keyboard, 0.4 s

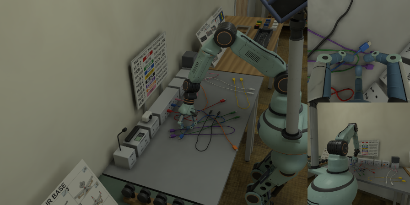R 70 1138 1429, -23 92 -31, -97 -19 14, 25, tips 0 -20 133, 18 11 133, -18 10 133. Base. Camera 1977, -5 55 83, 100 9 0

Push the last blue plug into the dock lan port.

> a3 f11 s8 q1
